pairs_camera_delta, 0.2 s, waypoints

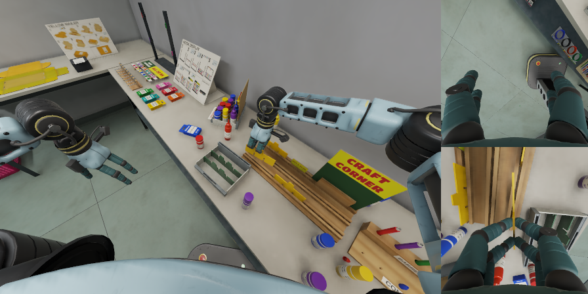R 150 3 604, 0 62 78, -62 61 -49, 0, tips 19 -8 131, 19 6 131, -19 5 130, -19 -5 130. L -346 83 465, 0 62 78, 99 12 -9, 112, tips 19 66 131, 19 -66 131, -19 -66 131, -19 66 131. Base. Camera 596, 0 -62 -78

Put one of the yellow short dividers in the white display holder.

R: position x=-27 y=-10 z=-18 rotation rx=-0.1 ry=-8.4 rz=-10.6 thumb thumb_x=+0 thumb_y=+12 thumb_z=-6 index index_x=+0 index_y=-20 index_z=-11 middle middle_x=+0 middle_y=-17 middle_z=-9 ring ring_x=+0 ring_y=+16 ring_z=-9 | L: position x=+0 y=+0 z=+0 rotation rx=+0.1 ry=+0.0 rz=+0.0 | base forward=+0 left=+0 turn_left=+0.0
